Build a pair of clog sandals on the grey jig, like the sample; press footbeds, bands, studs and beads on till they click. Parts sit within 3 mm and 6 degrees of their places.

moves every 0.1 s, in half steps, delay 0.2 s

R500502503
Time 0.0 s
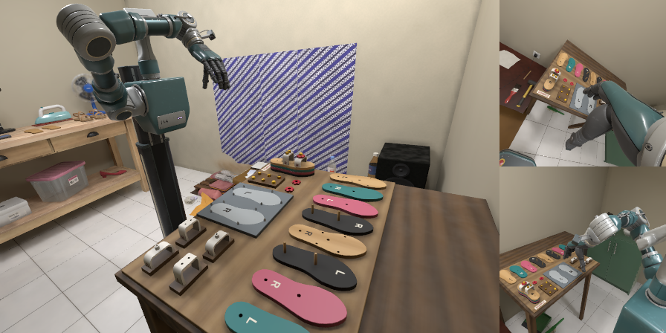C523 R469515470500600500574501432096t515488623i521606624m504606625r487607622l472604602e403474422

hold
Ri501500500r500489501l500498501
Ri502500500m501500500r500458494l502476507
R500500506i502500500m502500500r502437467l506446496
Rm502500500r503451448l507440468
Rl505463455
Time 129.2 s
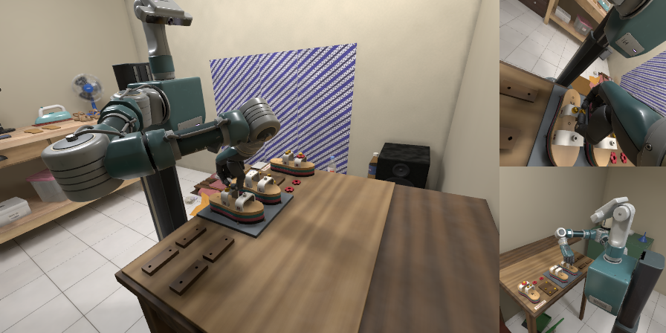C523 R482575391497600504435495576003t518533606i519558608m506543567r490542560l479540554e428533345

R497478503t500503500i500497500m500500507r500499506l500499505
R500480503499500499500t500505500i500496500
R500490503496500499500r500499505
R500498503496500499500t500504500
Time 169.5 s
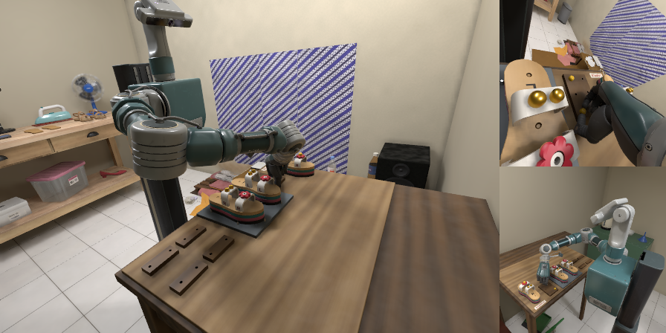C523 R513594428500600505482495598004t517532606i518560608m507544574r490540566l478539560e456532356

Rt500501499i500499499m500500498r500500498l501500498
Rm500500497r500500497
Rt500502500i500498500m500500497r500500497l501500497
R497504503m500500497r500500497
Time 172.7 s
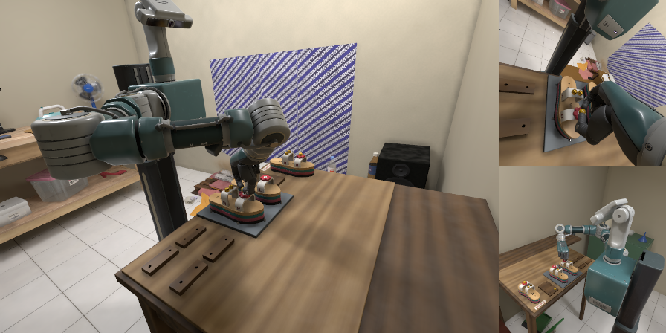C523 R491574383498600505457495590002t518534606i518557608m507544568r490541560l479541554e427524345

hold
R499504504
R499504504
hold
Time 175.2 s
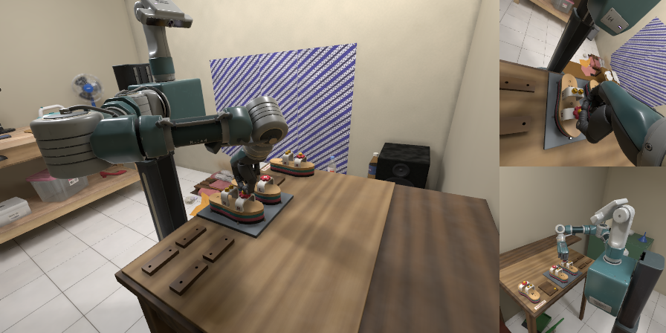C523 R491575383500600500457500590000t518540603i519553604m506543574r490541566l479540559e427523345

R499536501i498505506
R499536501t499497506i498506507
Rt499497507i498507508
Rt499496508i498508509
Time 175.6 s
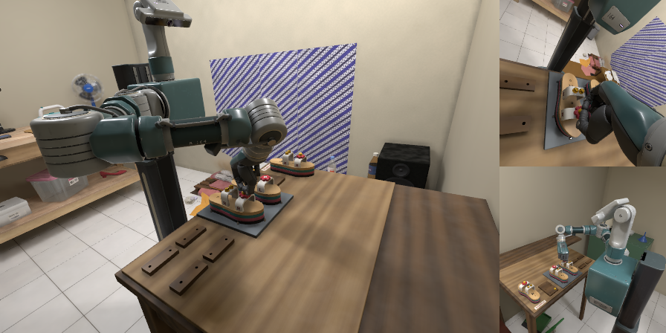C523 R491575383501600500457500590000t518539601i520553603m506543574r490540566l479539559e428523345

Rt499496509i497508510
R499534501t499495509i497509511
R497522503t499494509i497510511
R497510503t499494509i497511511
R500502503t499493509i497512510
R499494504t499489508i497515508
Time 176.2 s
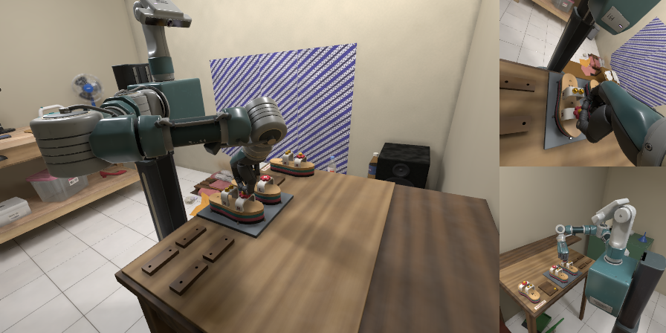C523 R491575383501600500457500590000t517540604i519553605m506543574r490540566l479539559e428523345

R500484511t500481507i497520505
R501474523500502500500t499479504i500504495
R503468552501506499500t500493497i501497493e509482503
R506470579501510499500t500503494
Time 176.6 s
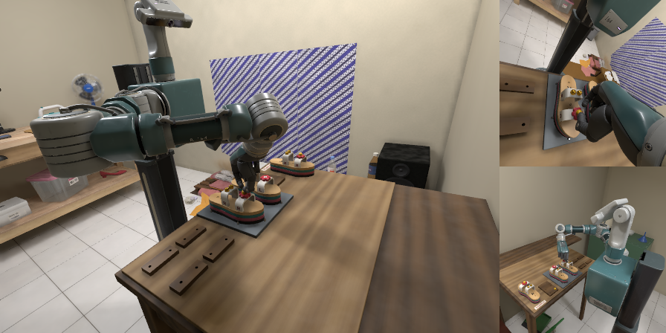C523 R491572384500600500457500590015t517527613i516571615m506543574r490540566l479539559e428522345

R510480607503514500500t501507495i501497498
R512492623504518501500t500505497
R512508631504518501500e546498512
R512522631504518501500t500501499e553498516
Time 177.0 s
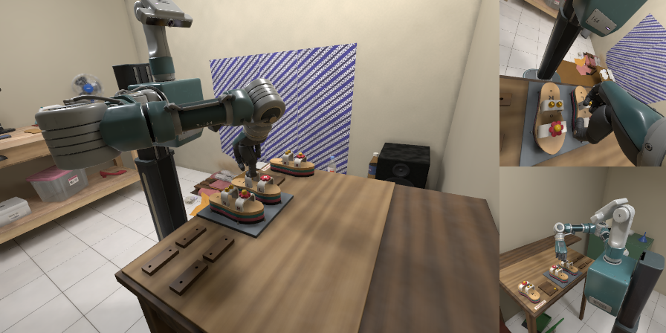C523 R493567398500600501463499593014t517526608i517566608m506543574r490540566l479539559e431520346

R512542626504518501500
R511558614506516500500
R508572586504512498500
R506576558501508499500e533530514
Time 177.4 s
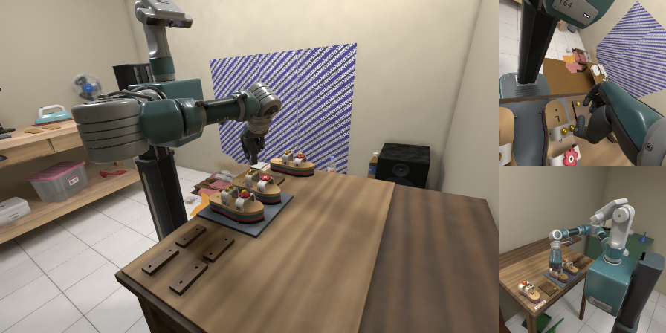C523 R495571424498600503475497597011t517529606i518566608m506543574r490540566l479539559e443520349

R501564531501504499500
R501546514501502499500
R500526506
hold
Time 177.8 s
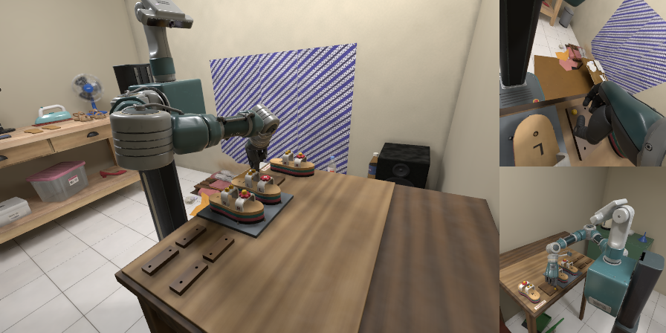C523 R497586438499600505481495598011t517529606i518566608m506543574r490540566l479539559e451527353

hold
hold
R495506506
R490512510
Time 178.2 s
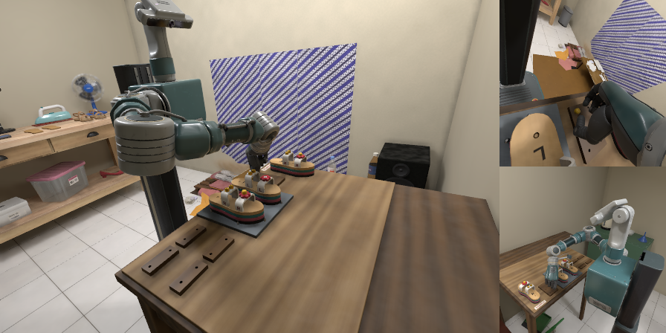C523 R497589438499600505481495598011t517529606i518566608m506543574r490540566l479539559e451528353

R492518512
R497520506
R500520503
R499518501t500502500i500497499
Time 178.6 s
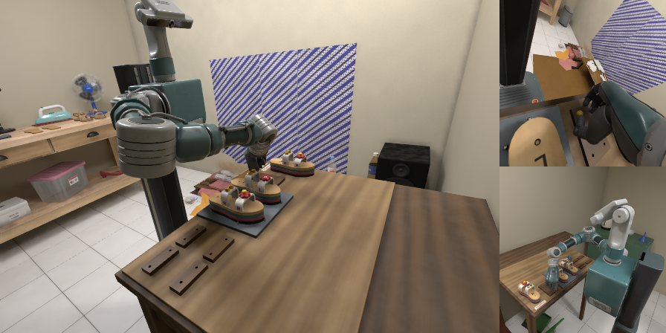C523 R496592439499600505481495598011t517529606i518566608m506543574r490540566l479539559e452530353

R499514501t500504500i500495500
R500508503i500495500
R500508503i500495500
Rt500503501i500495500
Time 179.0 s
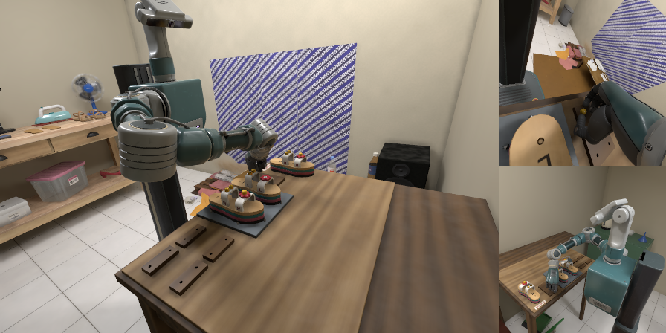C523 R496594439499600505482495598008t517530606i518563608m506543574r490540566l479539559e452531353

Rt500503501i501495500
Rt500503501i501495501
R499508504t500503500i500500501
Rt500499500i500499500
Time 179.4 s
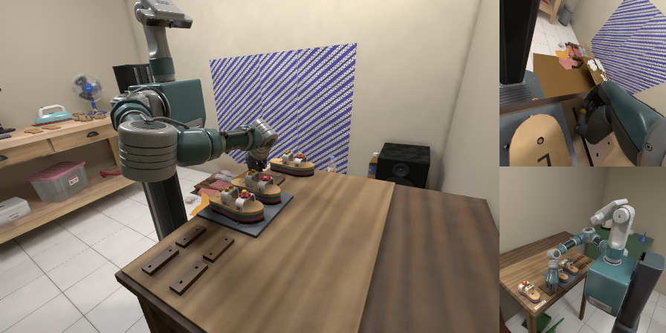C523 R496594439499600505482495598003t518532606i519558608m506543574r490540566l479539559e452531354

Rt500501499i500498499m500500498r500500498l500500499
Rm500500497r500500497l500500497
R497502503t500502500m500500497
R497496503m500500497r500500497l500500498
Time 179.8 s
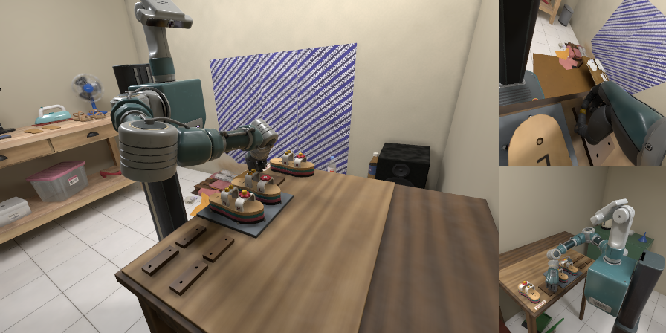C523 R496594439499600505482495598002t518533605i519557607m506543573r490540565l479540559e452531354

R497490503m500500497r500500497l500501498
R499482501
R499476501i500497499m500500498r500501498e497480497
R500470500
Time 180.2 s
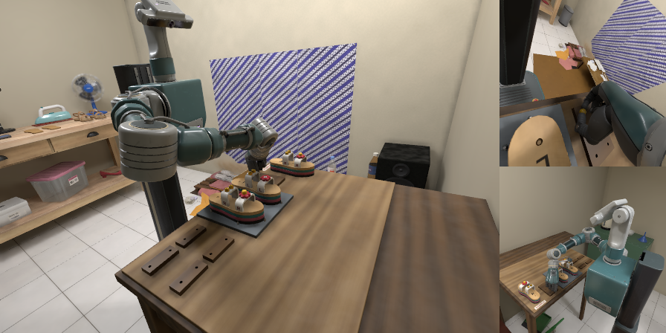C523 R496592439499600505481495598002t518534606i518558608m506543569r490540561l479540555e452531353

R503456491500498500500
R505442477500494500500
R512430451500490500500
R517430426499484501500
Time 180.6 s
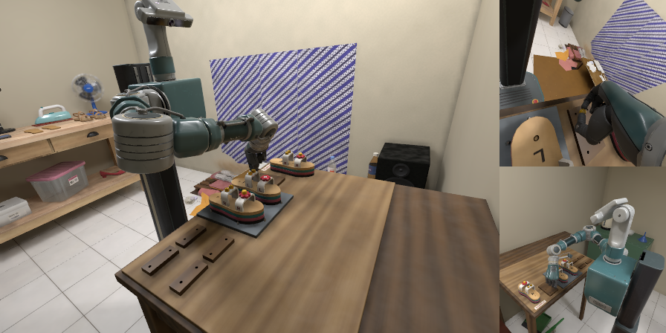C523 R496585438499600505480495598002t518534606i518557608m506543568r490541560l479541555e451527353

R523442404499480501500
R526456396499476501500e484482494
R523476401500478500500e490488496
R519494417499480501500
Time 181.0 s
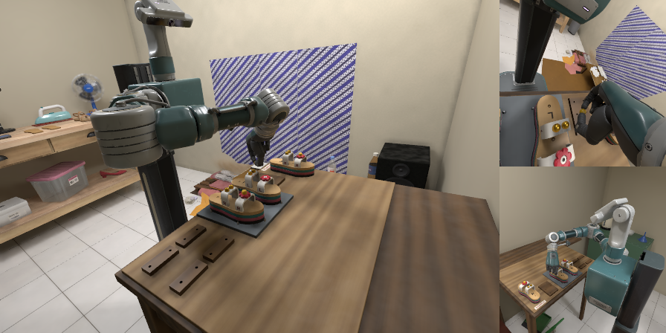C523 R500572421499600505469495595002t518534606i518557608m506543568r490541560l479541555e446523351

R512510443499486501500t500502499i501496498
R509518467497492500500
R504516487497496500500t500501499i501497498
hold
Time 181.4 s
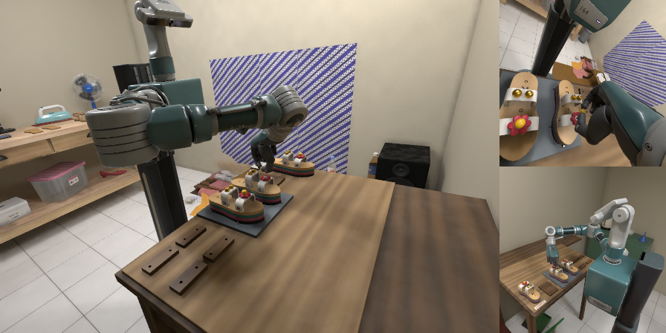C523 R504571405498600505458494591002t518534606i518557608m506543568r490541560l479541555e445522350

hold
hold
R502500504
R506502505
R506504505
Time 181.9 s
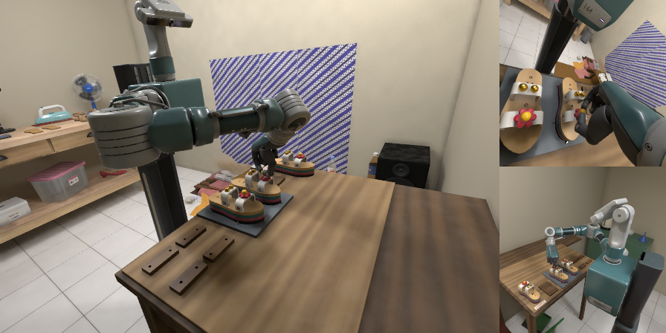C523 R504573404498600504457495590002t518534606i519557608m506543568r490541560l479541555e446523350

R503504506
R500504506
hold
R499502504
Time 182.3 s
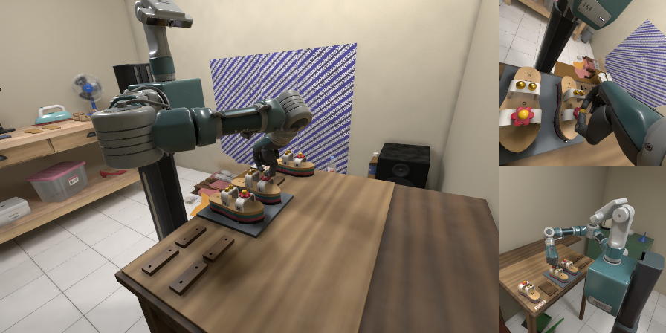C523 R505574405498600504457495590002t518534606i519557608m506543568r490541560l479541555e447524351

R499502504
R499504504
R499504504
hold
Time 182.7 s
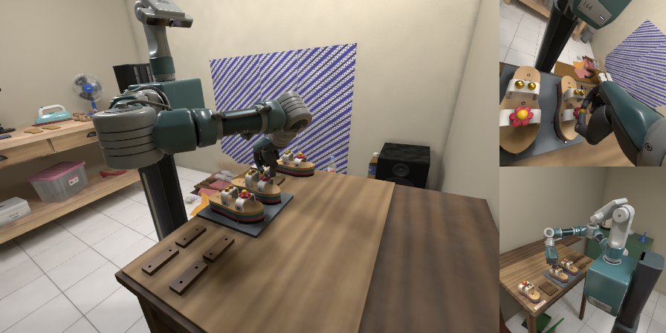C523 R505574405498600504457495590002t518534606i519557608m506543568r490541560l479541555e447524351

hold
hold
R500500503t500504498i501495497
R500502503
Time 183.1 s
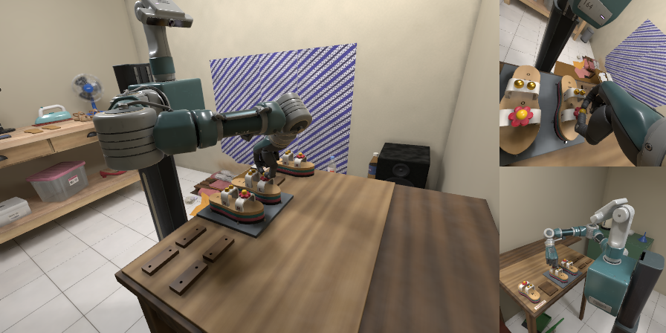C523 R505575405498600504457495590002t518534606i519557608m506543568r490541560l479541555e447524351

R499504501t500501499i500498499
Rt500499500i500501500
Rt500498500i500502500
R499498504t500497500i500502500
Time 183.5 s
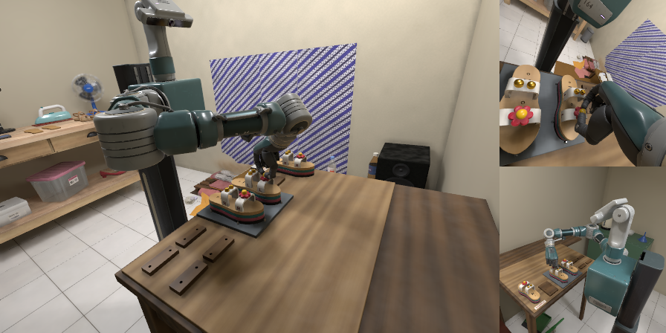C523 R505575405498600504457495590002t518534606i519557608m506543568r490541560l479541555e447524351

R499488504t500497501i500503500
R500478503t500503500i500497500m500500506r500499506l500498505
R499480501499500499500t500505500
R500490503497500497500l500499504
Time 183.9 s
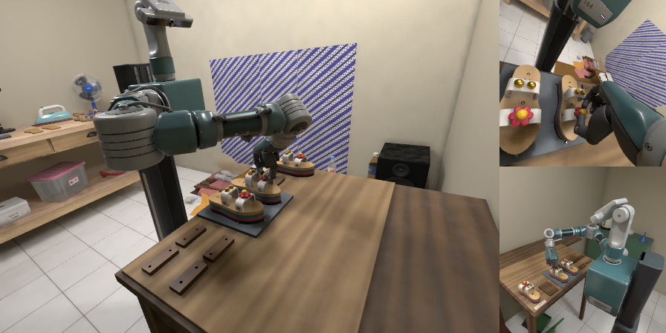C523 R505575405498600504457495590006t518531606i519560608m506543568r490541560l479541555e447524351

R500498503496500499500t500504500
R500500503496500499500m500500501
R500504503494500497500t500499500
R499506501t500502498i500495498m500500499r500500499l500500499
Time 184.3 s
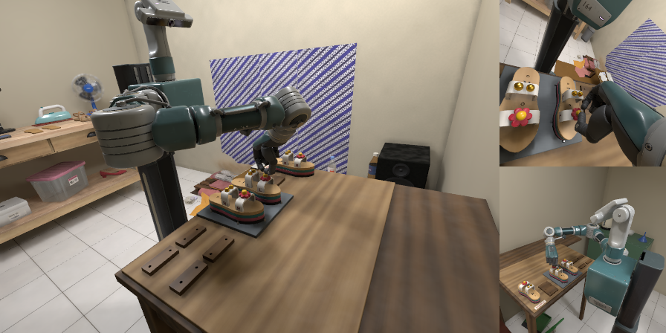C523 R505572405499600502457497590000t518536606i519556608m506543574r490540566l478539560e447523351

R499514501t499500500i499500500m499500500r499500500l501500500e500500500
R499522501t500503498i500497498m500500499r500500499l501500499e500504500
R500526503t500500501i500502501m500500501r500500501l501500500
R500532503t500499501
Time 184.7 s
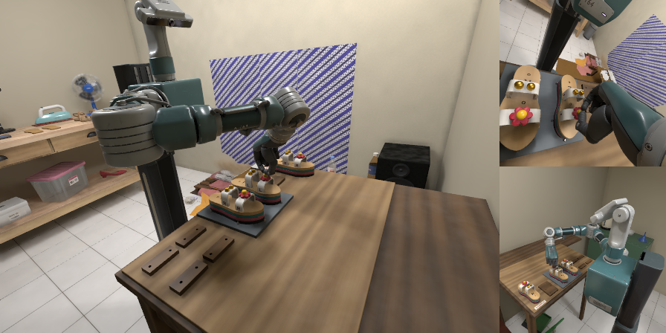C523 R506574405500600500457500590000t518538605i519554606m506543574r490540566l479539559e447522351

R500534503t500504500i500497500m500500499r500500499l500500499
R499536501499500501500t501510497i501491497m500500497r500500497l500500498
Rt502517493i503486494l500500497
Rt503519492i503484493m500500497r500500497
